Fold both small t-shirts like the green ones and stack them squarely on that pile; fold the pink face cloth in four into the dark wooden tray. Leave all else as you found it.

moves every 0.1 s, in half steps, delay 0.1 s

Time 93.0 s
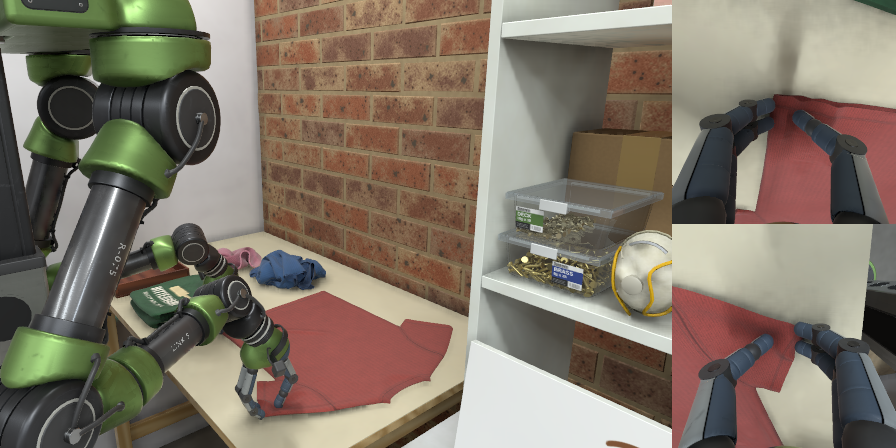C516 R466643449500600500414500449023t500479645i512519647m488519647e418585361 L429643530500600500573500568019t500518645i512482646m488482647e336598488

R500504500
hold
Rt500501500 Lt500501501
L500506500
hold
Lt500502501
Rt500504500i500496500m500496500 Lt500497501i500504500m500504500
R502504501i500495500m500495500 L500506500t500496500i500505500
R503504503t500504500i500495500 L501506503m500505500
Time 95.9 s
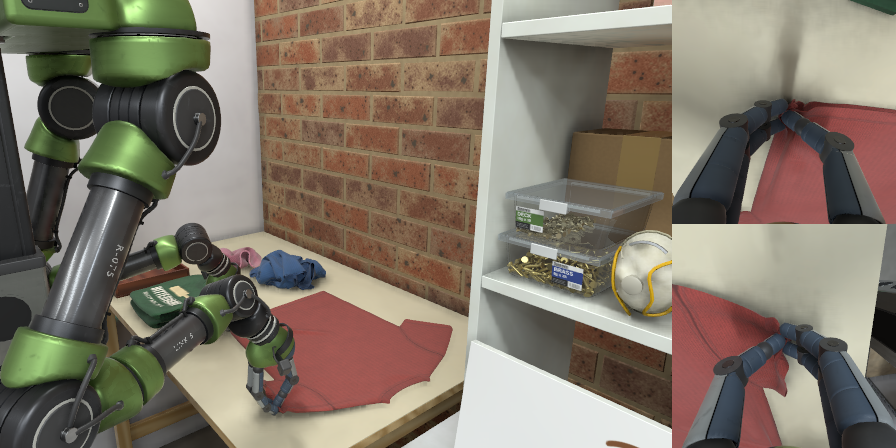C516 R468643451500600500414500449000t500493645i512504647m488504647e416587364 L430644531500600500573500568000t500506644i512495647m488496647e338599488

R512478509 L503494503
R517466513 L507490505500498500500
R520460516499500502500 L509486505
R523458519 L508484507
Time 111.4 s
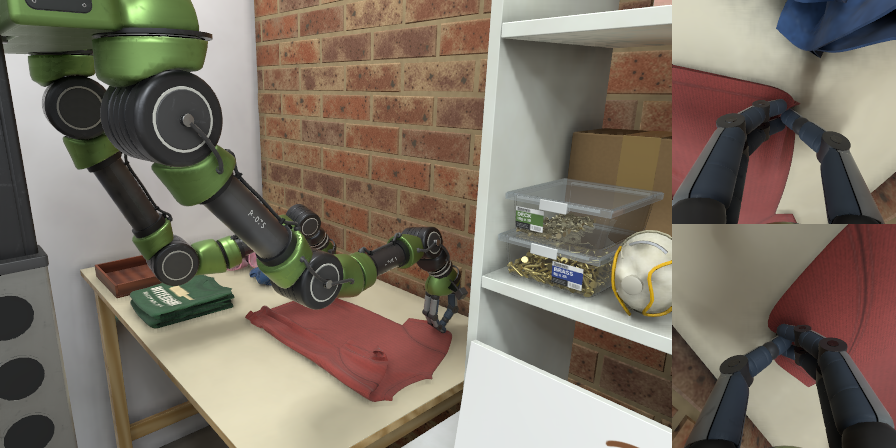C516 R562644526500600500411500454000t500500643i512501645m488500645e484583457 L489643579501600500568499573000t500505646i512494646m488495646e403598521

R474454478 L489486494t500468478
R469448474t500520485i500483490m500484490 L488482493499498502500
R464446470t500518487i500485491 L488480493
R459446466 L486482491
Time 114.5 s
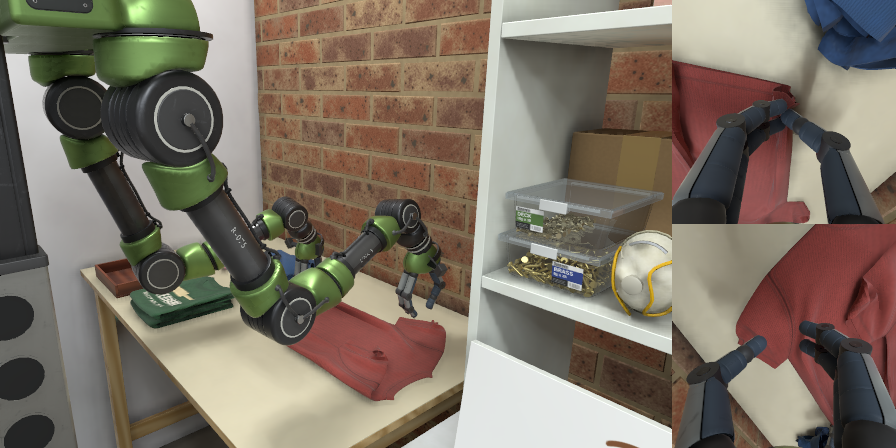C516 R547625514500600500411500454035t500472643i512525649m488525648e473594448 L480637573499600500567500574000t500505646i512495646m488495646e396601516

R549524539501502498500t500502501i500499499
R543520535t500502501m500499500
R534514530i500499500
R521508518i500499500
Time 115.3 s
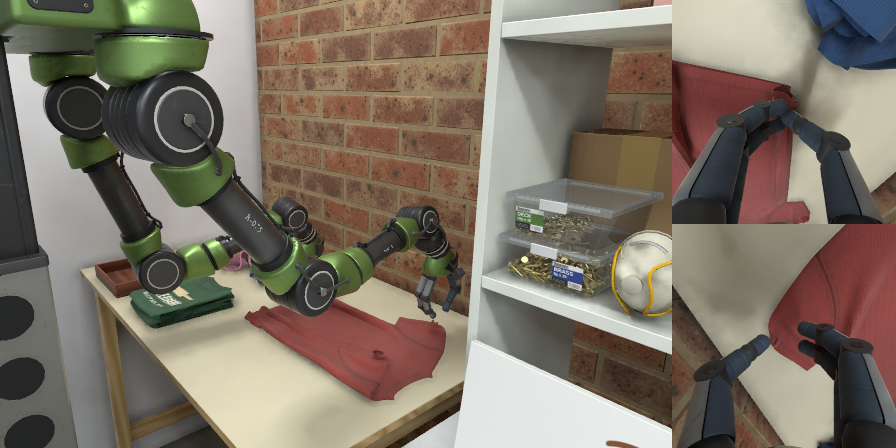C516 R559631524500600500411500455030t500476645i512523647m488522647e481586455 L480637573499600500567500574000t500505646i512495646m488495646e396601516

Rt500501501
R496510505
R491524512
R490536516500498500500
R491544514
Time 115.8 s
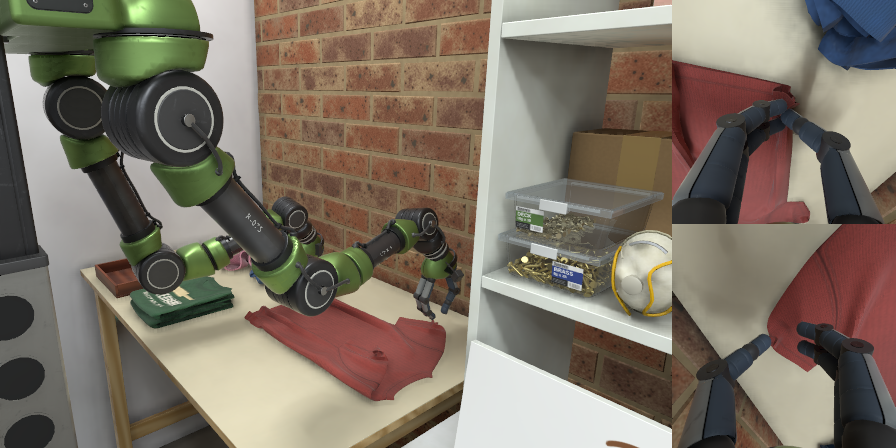C516 R558633525500600500411500455028t500477646i512522646m488522646e481586456 L480637573499600500567501574000t500505646i512495646m488495646e396601516

R492548510
R493548506
R495538502
hold
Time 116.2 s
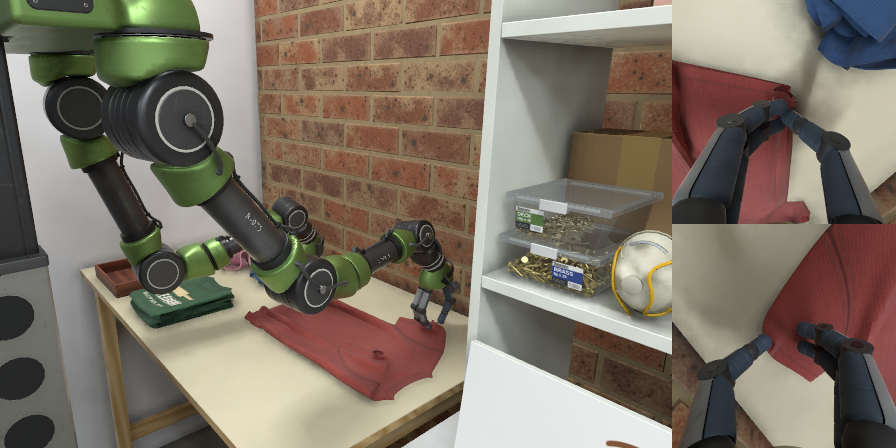C516 R557640527500600500411500454028t500477646i512522646m488522646e481585457 L480637573499600500567501574000t500505646i512495646m488495646e396601516

hold
hold
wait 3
R498500499
R498502499
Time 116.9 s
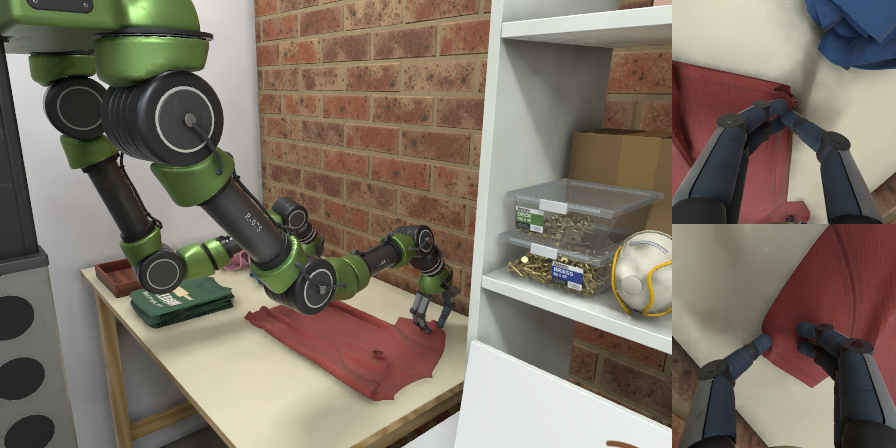C516 R557643527500600500411500454028t500477646i512522646m488522646e481586457 L480637573499600500567501574000t500505646i512495646m488495646e396601516

R498504499
R498504499
R498506499
hold
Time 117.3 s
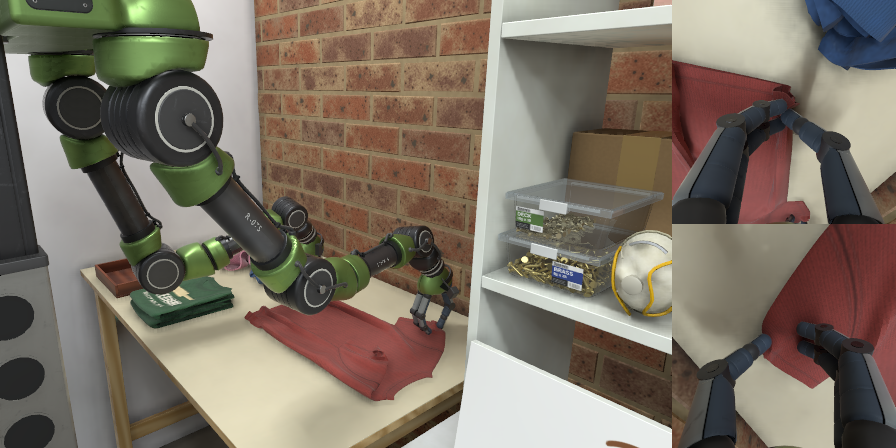C516 R557643527500600500411500454028t500477646i512522646m488522646e481585457 L480637573499600500567500574000t500505646i512495646m488495646e396601516

Ri500500501m500500501
Rt500499500
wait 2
Rt500505500i500495500m500495500
R497504497
R495504496t500505500i500495500m500495500
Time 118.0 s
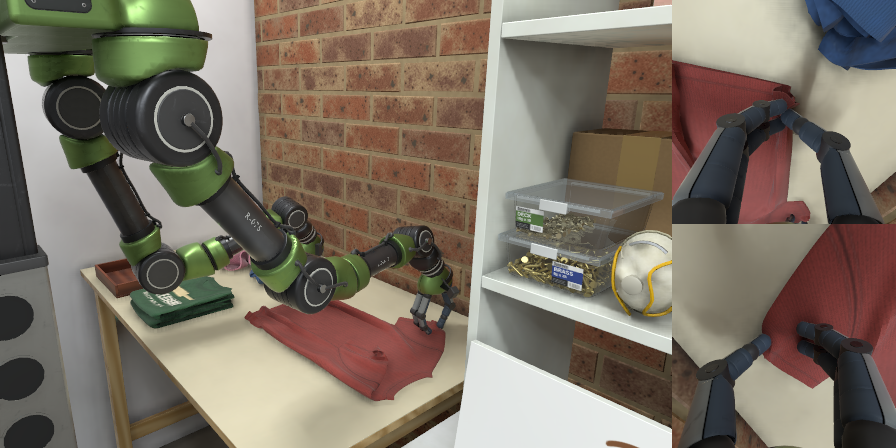C516 R557643527500600500411500454028t500477646i512522647m488522647e481585457 L480637573499600500567500574000t500505646i512495646m488495646e396601517

R493504495t500506500i500495500m500495500
R491506495t500505500i500495500m500495500
R491506495t500505500i500495500m500495500
R491504495t500505500i500495500m500495500
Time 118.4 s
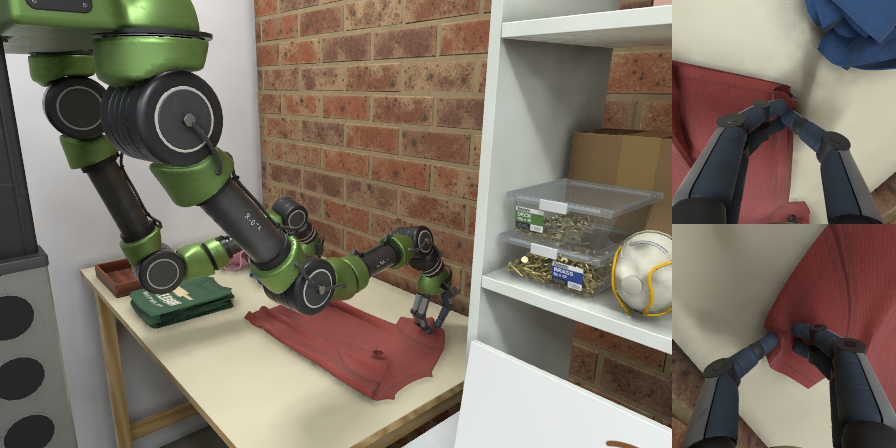C516 R557643527500600500411500454014t500484646i512516646m488515646e480586457 L480637573499600500567500574000t500505646i512495646m488495646e396601517

R493504495t500505500i500496500m500496500
R493506495t500505500i500496500m500496500
R494506493t500505500i500496500m500496500
R492504493t500505500i500496500m500496500
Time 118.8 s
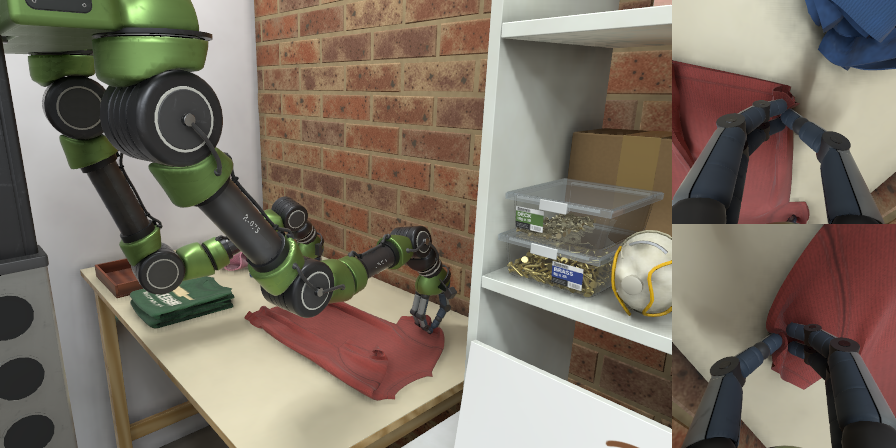C516 R556644526500600500411500454003t500490646i512511646m488510646e480587456 L480637573499600500567500574000t500505646i512495646m488495646e396601516

Rt500505500i500496500m500496500
R495506496t500505500i500496501m500496501
Rt500502499i500496500m500495500
Rt500501499i500495500m500494500
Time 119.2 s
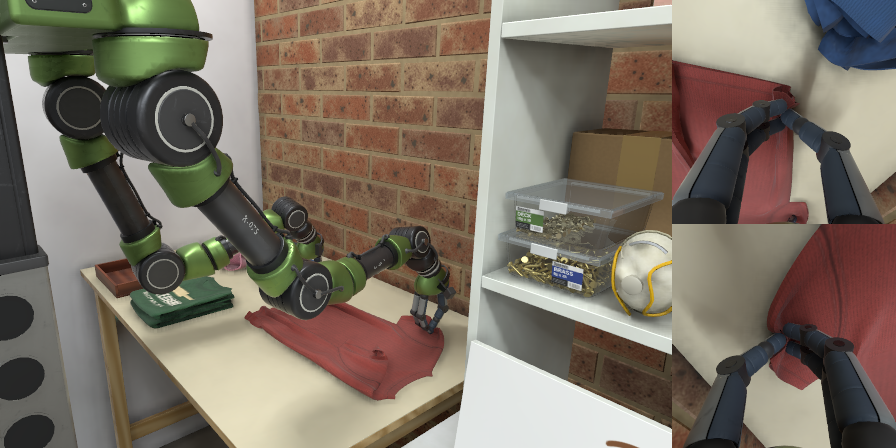C516 R555643526501600500411500454000t500493647i512507647m488507647e479587455 L480637573499600500567500574000t500505646i512495646m488495646e396601517

Ri500493499m500498499
R499506497t500503499i500498499m500498499
Rt500516493i500490495m500489495
Rt500527484i500481489m500480489
Rt500533478i500475485m500474485
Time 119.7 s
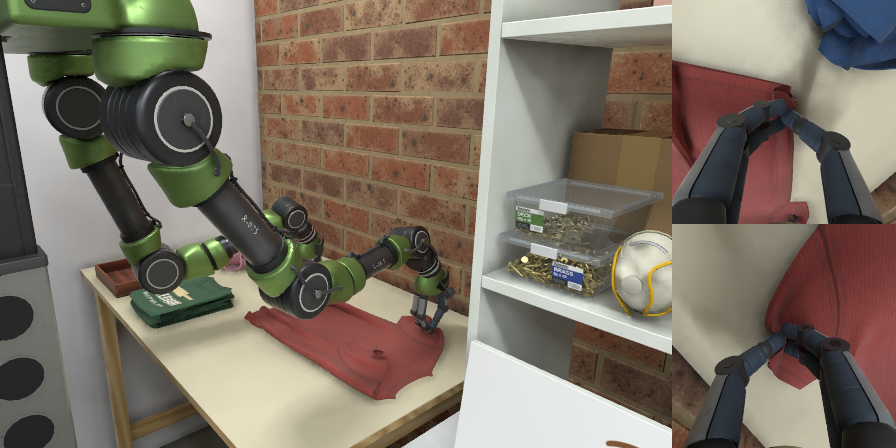C516 R555643526500600500411500454000t500493646i512505647m488506647e479587456 L480637573499600500567500574000t500505646i512495646m488495646e396601517

hold
Rt500531479
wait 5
R495490492
R488480485
R483466477
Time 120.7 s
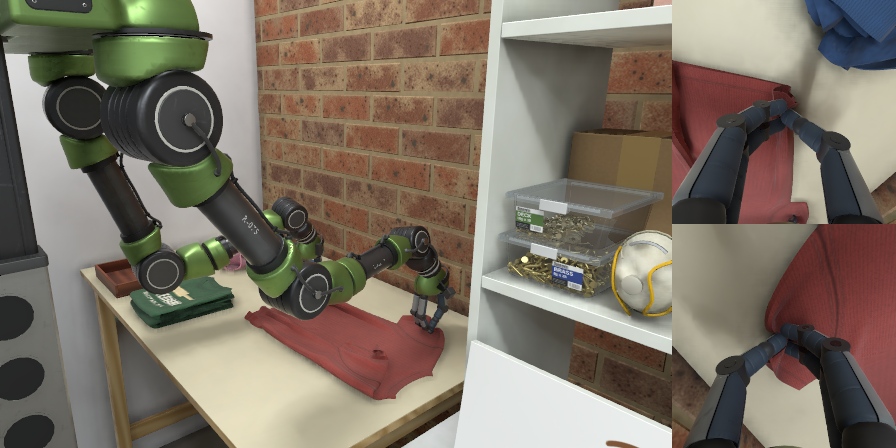C516 R555643525500600500411500454000t500494645i512505646m488505647e479587455 L480637573499600500567501574000t500505646i512495646m488495646e396601517

R478456473
R473448469
R467448462
R464446459
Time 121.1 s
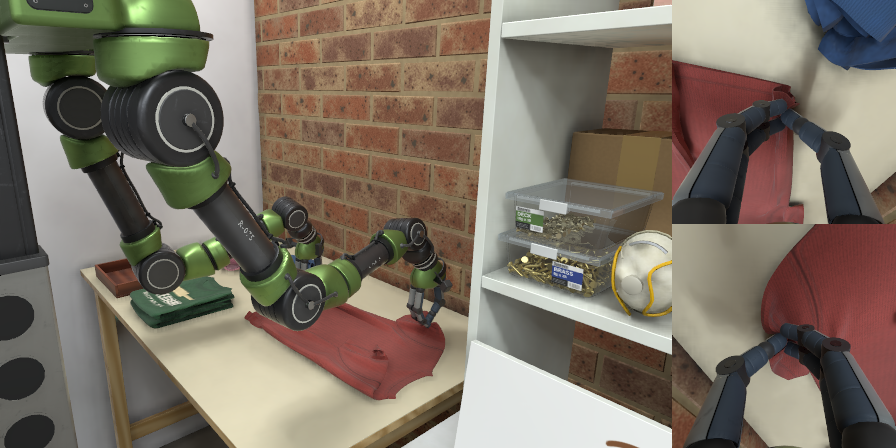C516 R551636521500600500411500454000t500494645i512505646m488505647e476590452 L480637573499600500567501574000t500505646i512495646m488495646e396601516

R459448455499500502500
R455452454499498502500
R453456453
R455462456
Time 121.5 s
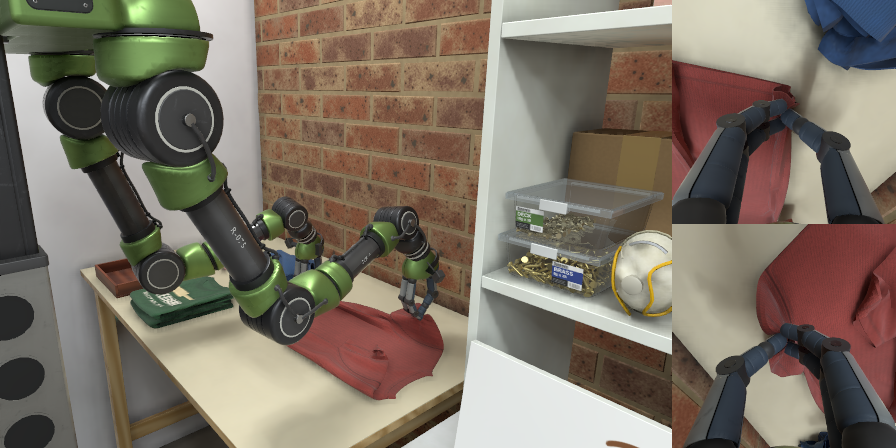C516 R545628514500600500411500454000t500494645i512505646m488505647e471594447 L480637573499600500567501574000t500505646i512495646m488495646e396601516

R458466459
R462472465500498500500
R467480469
R476486478
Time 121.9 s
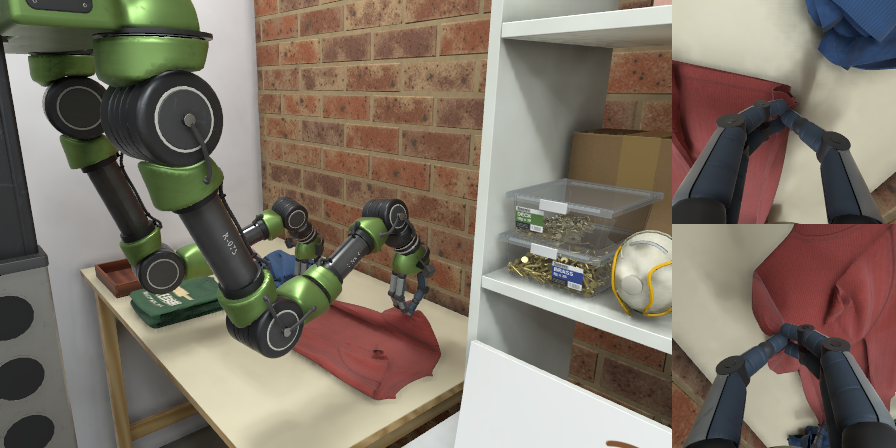C516 R538623508500600500412500453000t500494645i512505646m488505647e467598442 L480637573499600500567501574000t500505646i512495646m488495646e396601516

hold
hold
hold
hold
hold
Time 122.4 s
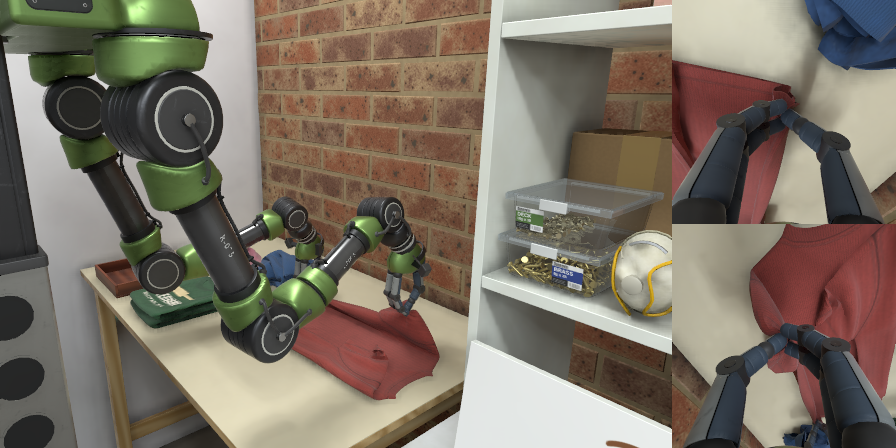C516 R536622506500600500412500453000t500494645i512505646m488505647e465599440 L480637573499600500567501574000t500505646i512495646m488495646e396601517

hold
R487502489 L493498495
R474506478 L490498492
R461512467 L485500488501502498500
R454516462 L483500487
R449524458 L481500487
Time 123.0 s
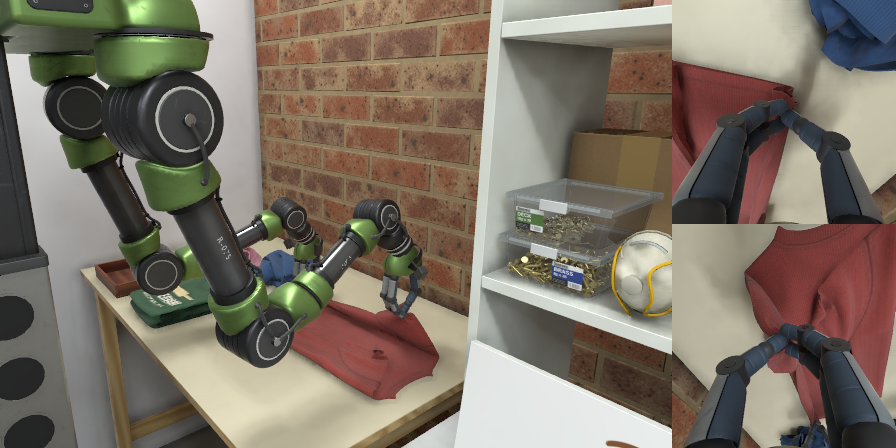C516 R533623503500600500412500453000t500494645i512505646m488505647e462600438 L479637572500600500567500574000t500505646i512495646m488495646e395601516

R448532455 L480502486
R448538455 L480504484
R452542457 L482506485
R456546463 L483508487
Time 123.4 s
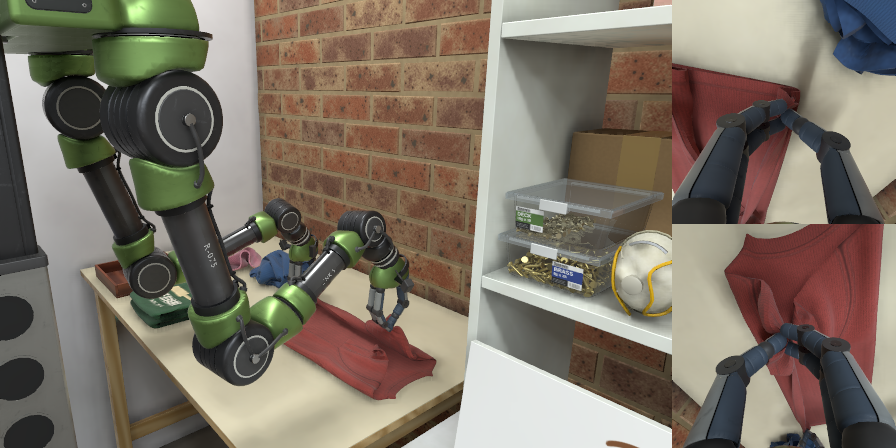C516 R526627497500600500412500453000t500494645i512505646m488505647e454603430 L477638570500600500568500573000t500505646i512495646m488495646e392602514

R461548467499498502500 L485510488
R467546473 L486512491
R474540478 L488512491
R484528486500500500500
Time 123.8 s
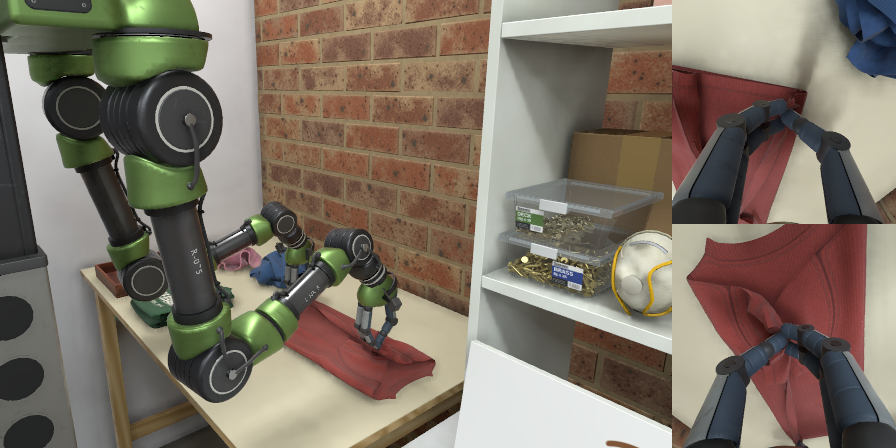C516 R519635491499600500412499452000t500494645i512505646m488505647e447605422 L474639568500600500568500573000t500505646i512495646m488495646e389603512

hold
hold
hold
hold
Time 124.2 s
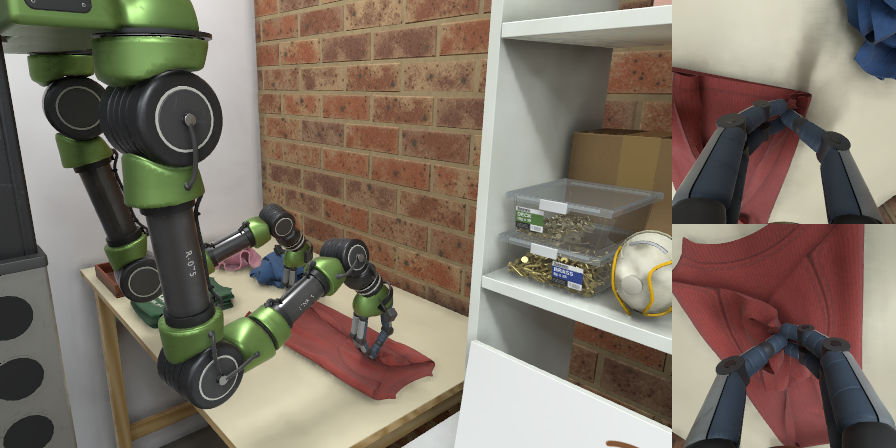C516 R517639489499600500412499452000t500494645i512505646m488505647e445605420 L473640568500600500568500573000t500505646i512495646m488495646e388603512

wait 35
R491500495 L497500497
R484500490501500498500 L495500496
R479500488
R480498486 L492500497
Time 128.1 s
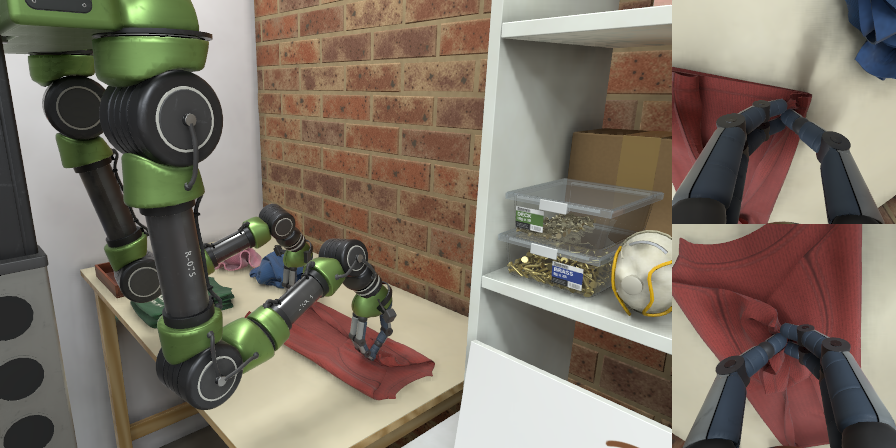C516 R516639489499600500412499452000t500494645i512505646m488505647e444606419 L473641567500600500568500573000t500505646i512495646m488495646e388604511

R480500486 L492500497
R480500486
R484500490
hold
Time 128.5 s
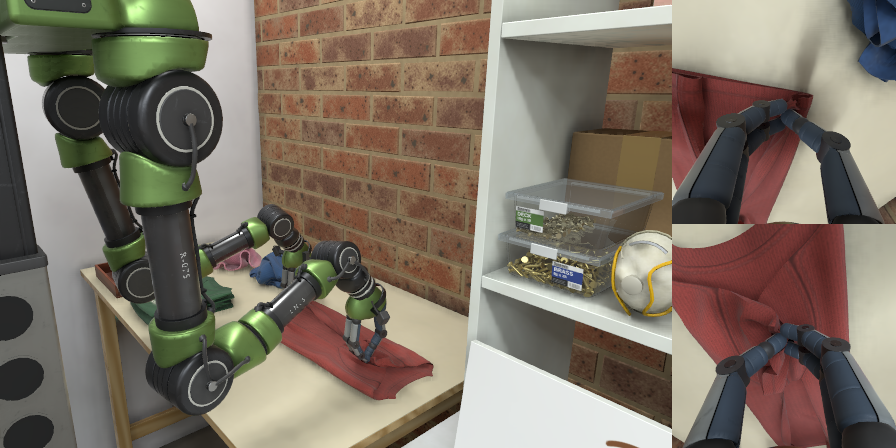C516 R513639486500600500412500452000t500494645i512505646m488505647e441606416 L472641567500600500568500573000t500505646i512495646m488495646e387604511

hold
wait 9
Rt500529480i500477486m500476486 L497498497t500469479i500523487m500523487
R496498499t500517489i500488493m500487493 Lt500482488i500513493m500512493
R496498499500502500500t500496497i500506498m500505498 Lt500503497i500496499m500495499
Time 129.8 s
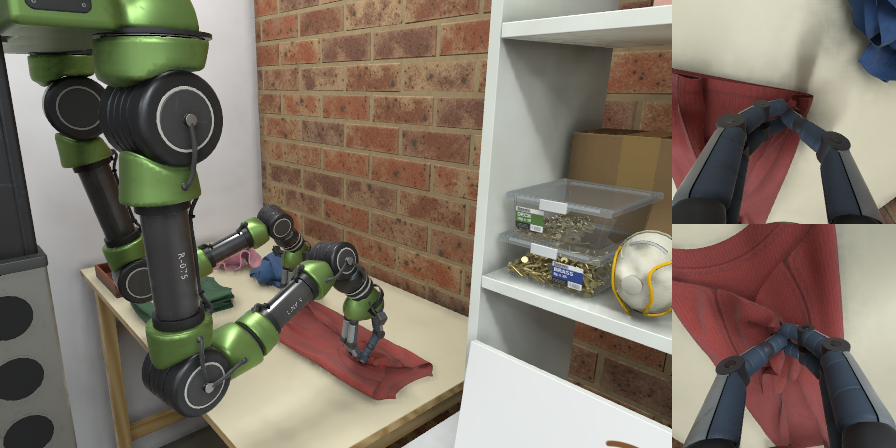C516 R512639486500600500412500452000t500494645i512505646m488505646e440606416 L472641567500600500568500573000t500505646i512495646m488495646e387604511

R495498496t500485500i500516500m500515500 L496498499t500515499i500486500m500485500
Rt500482501i500518501m500518501 L496498499500498500500t500517500i500484501m500483501
R497498497 Lt500516501i500486501
Rt500494501i500506501m500506501 L497498497t500506501i500494501m500494501
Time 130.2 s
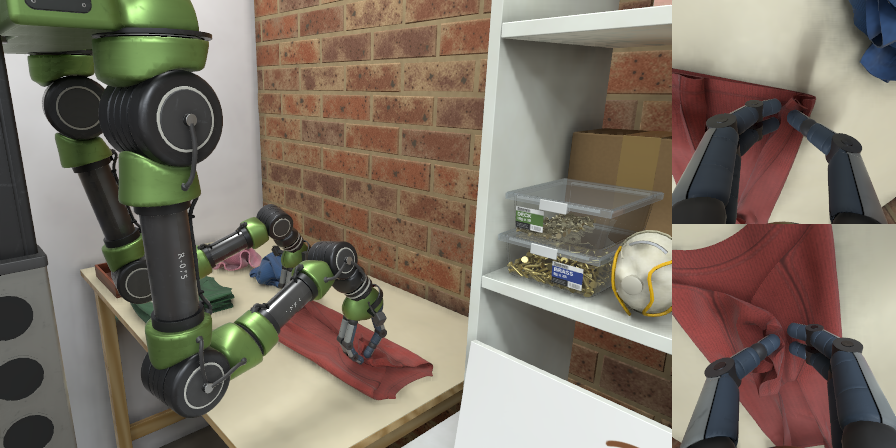C516 R511639486500600500412500453008t500487644i512512645m488512645e440606415 L472641567500600500568500573007t500512644i512488646m488488646e387604511

R496496499i500501500m500501500 Li500499500m500499500
Rt500501500 L497496497t500498500m500501500
R497498497
R497498497 Lt500499500
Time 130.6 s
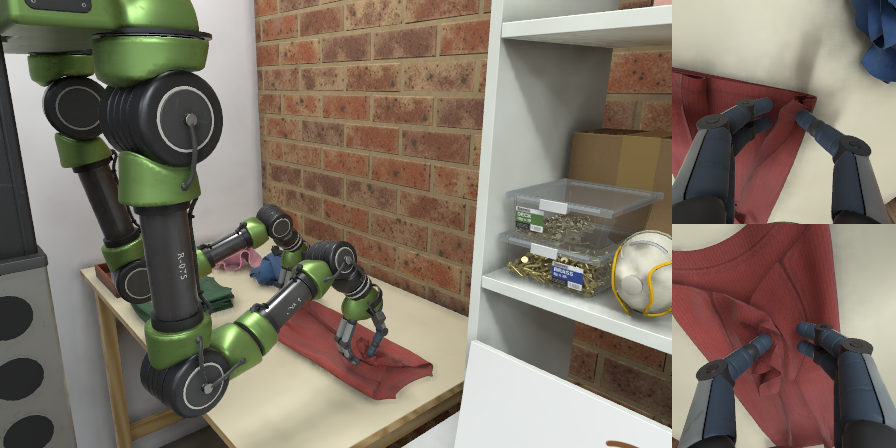C516 R511639486500600500412500453027t500477645i512522646m488522647e440606415 L471640567500600500567500574026t500522645i512479647m488479647e387604511

hold
hold
hold
R490482492 L490484492
R480462484 L481464487
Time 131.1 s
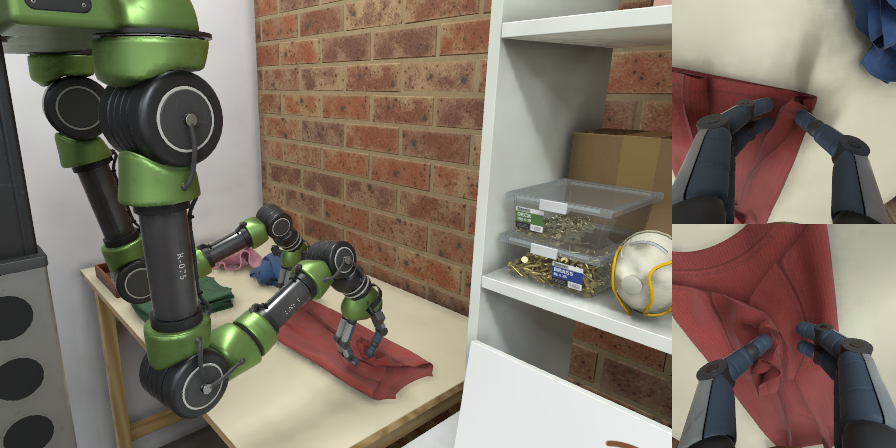C516 R511639485500600500412500453027t500478645i512522646m488522646e440606415 L471640566500600500567500574024t500521645i512480647m488480647e387604511

R475440480 L477440481500502500500
R473424480 L478422479
R477416481 L482410479
R480414484500502500500 L486406480
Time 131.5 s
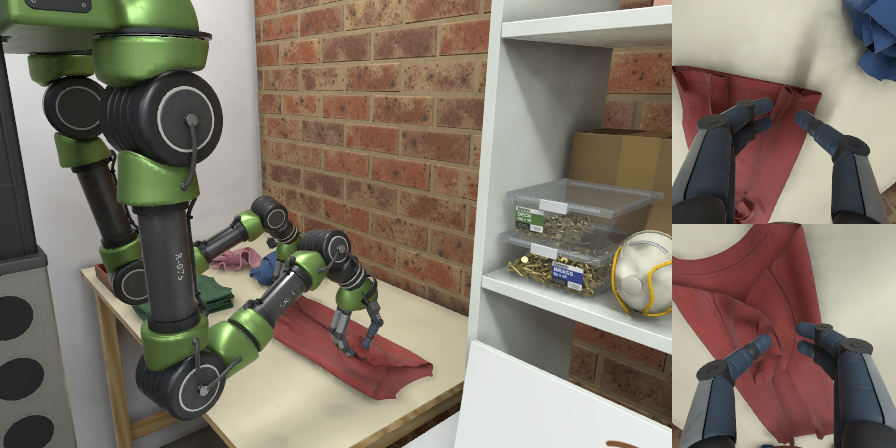C516 R508632483500600500412500453027t500478645i512521646m488522646e439606414 L469634564500600500567500574024t500521645i512480647m488480647e385604510

R487420489500504500500 L492410482
R492432493500506500500 L497422486
R495454496 L497448490
hold
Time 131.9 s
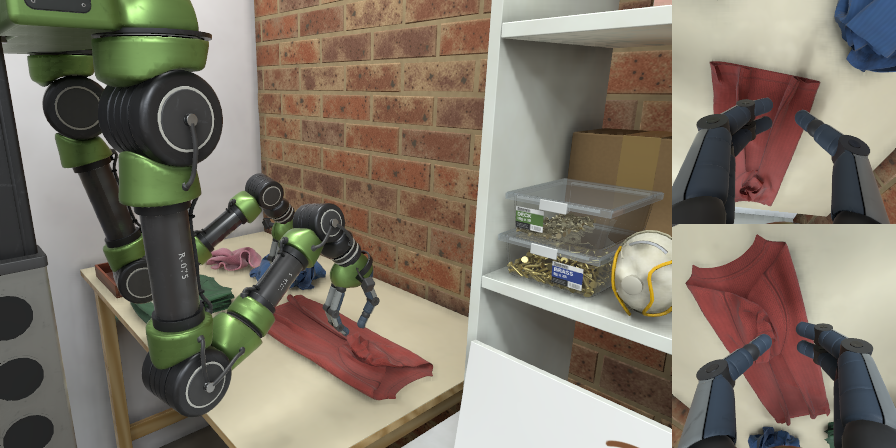C516 R505618481500600500411501454027t500478645i512521646m488522646e441606416 L467618561500600500568500573024t500521645i512480647m488480647e388604511

hold
L498496499
hold
hold
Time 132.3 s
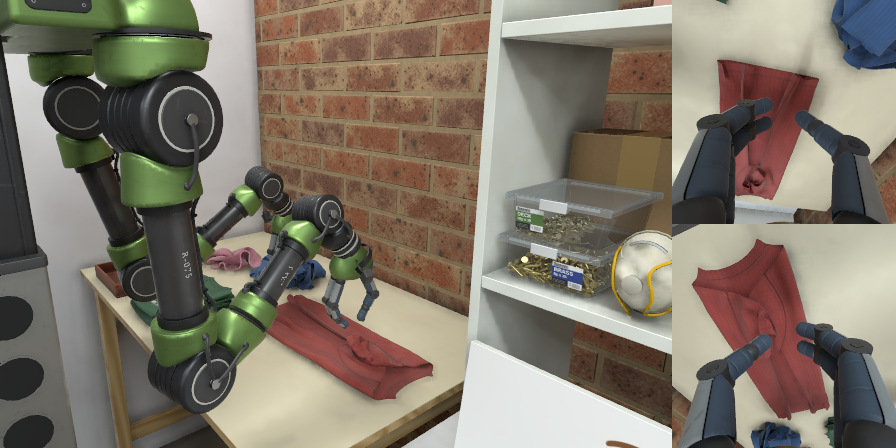C516 R505615481500600500410500455027t500478645i512521646m488522646e442606417 L467615561500600500568500573024t500521645i512480647m488480647e390603512

R504510512
R510522525498498499500
R515536535497496501500
R517546540500494500500
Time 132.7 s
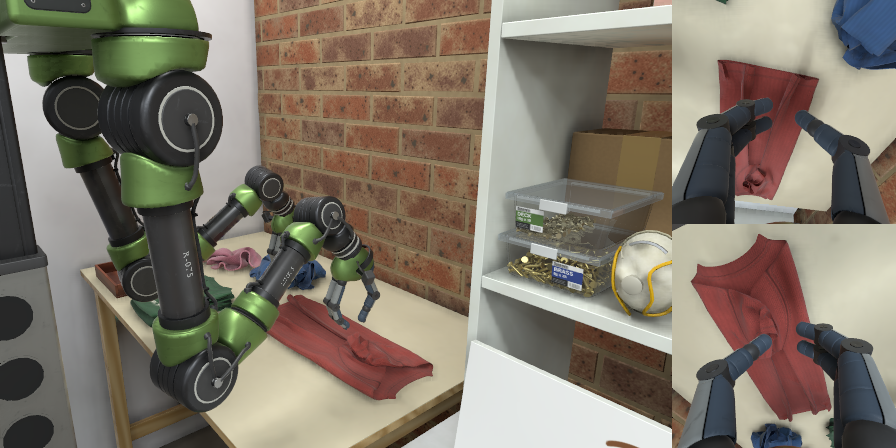C516 R506617483500600500411500455027t500478645i512521646m488522646e443606418 L467615561500600500568500573024t500521645i512480647m488480647e390603512

R517558540
R514566537500496500500
R509570527
R504570518
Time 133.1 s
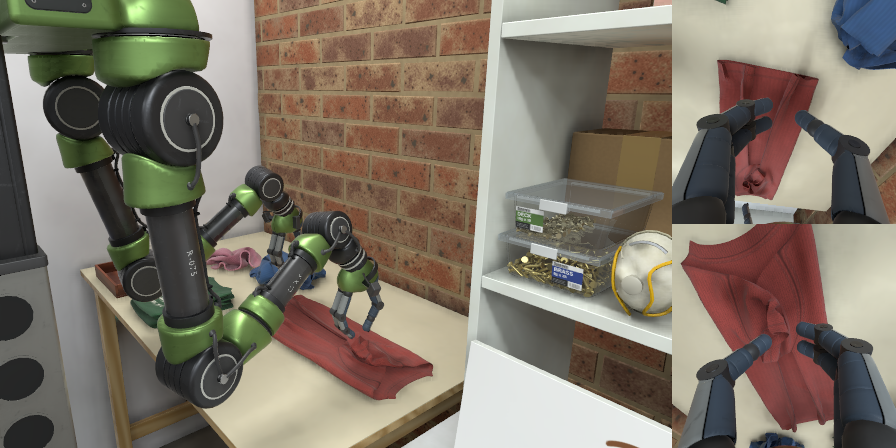C516 R509626490500600499412499453027t500478645i512521646m488522646e444605420 L467615561500600500568500573024t500521645i512480647m488480647e390603512

R502564511
R500554506
R499536502
hold
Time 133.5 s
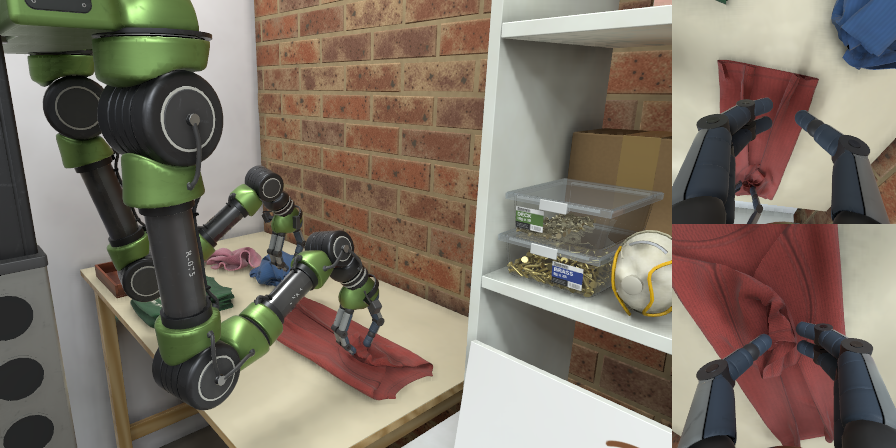C516 R510637492500600499412499452027t500478645i512521646m488522646e443606419 L467615561500600500568500573024t500521645i512480647m488480647e390603512

hold
hold
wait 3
Rt500505500i500496500m500495500
hold
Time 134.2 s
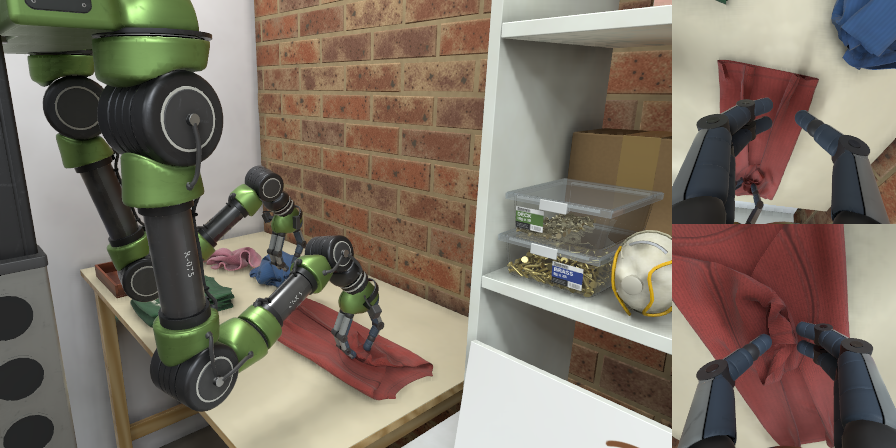C516 R510638492500600499412499452027t500478645i512521646m488522646e443606418 L467615561500600500568500573024t500521645i512480647m488480647e390603512

Ri500496500
Rt500505500i500496500m500495500
Rt500505500i500496500m500495500
Ri500496500m500495500
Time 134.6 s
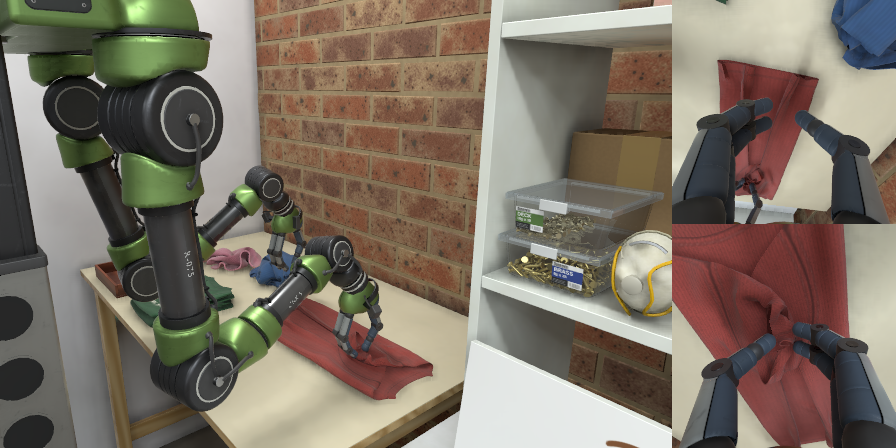C516 R510638492500600499412499452018t500482645i512518646m488517646e443606418 L467615561500600500568500573024t500521645i512480647m488480647e390603512

Rt500505500i500496500m500495500
Rt500505500i500496500m500495500
Rt500505500i500496500m500495500
Rt500505500i500495500m500495500
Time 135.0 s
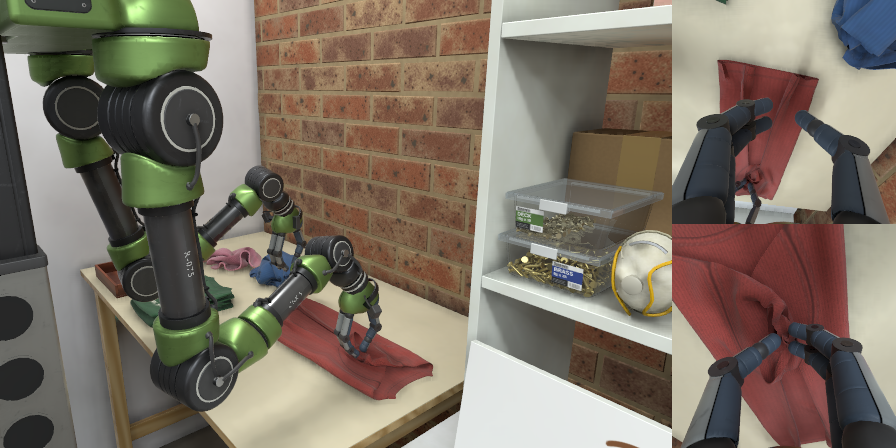C516 R510638492500600499412499452007t500488645i512513646m488512647e443606418 L467615561500600500568500573024t500521645i512480647m488480647e390603512

Rt500505500i500495500m500495500
Rt500505500i500495500m500495500
Rt500505500i500495500m500494500
Rt500505500i500495500m500494500
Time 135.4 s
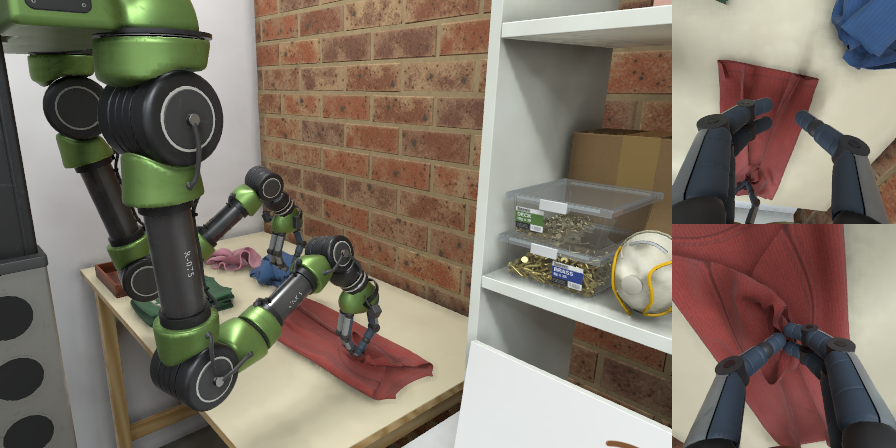C516 R510638492500600499412499452000t500494646i512508647m488506647e443606418 L467615561500600500568500573024t500521645i512480647m488480647e390603512

Ri500494500m500494499
Rt500503498i500493499
Rt500516492i500489495m500486493
Rt500527484i500481489m500477488
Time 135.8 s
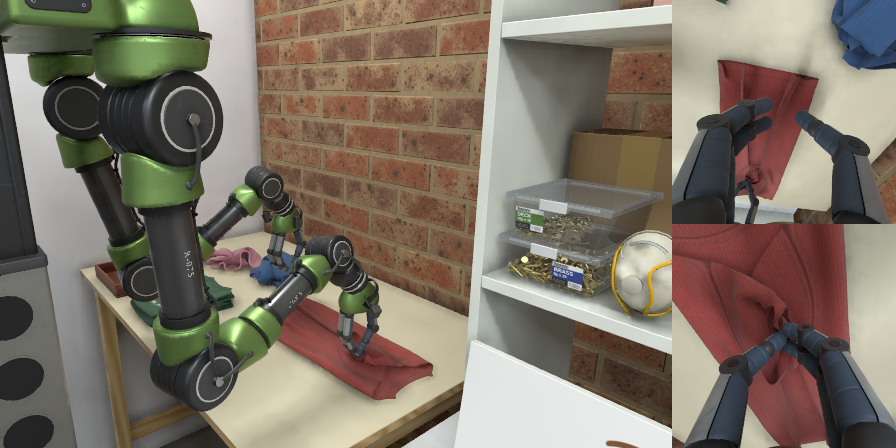C516 R510638492500600499412499452000t500494647i512505648m488505649e443606418 L467615561500600500568500573024t500521645i512480647m488480647e390603512

Rt500534476i500476484m500471482
Rt500530478
Rt500527480i500478486
Rt500520485i500483490m500482489
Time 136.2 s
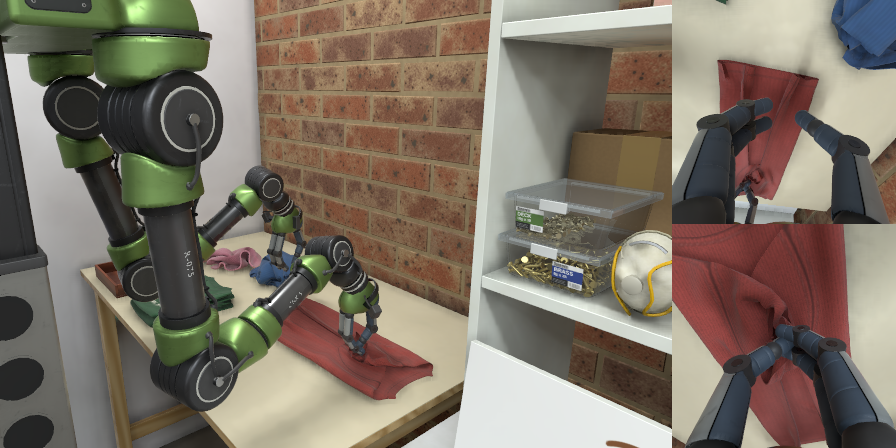C516 R510638492500600499412499452000t500506641i512498643m488495643e443606418 L467615561500600500568500573024t500521645i512480647m488480647e390603512

Rt500517488
hold
hold
Rt500517487
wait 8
R496490492503504499500
R495482485503508499500
R489478477503512499500
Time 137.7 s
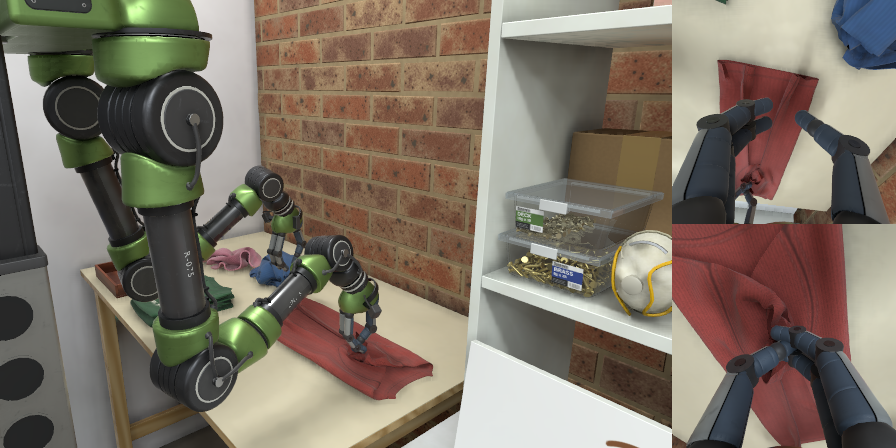C516 R510638491500600500412500453000t500509639i512495642m488492642e442606418 L467615561500600500568500573024t500521645i512480647m488480647e390603512

R485482471502516501500
R478490462500522500500
R474498456500526500500
R473506458500526500500t500486506i500509505m500512505
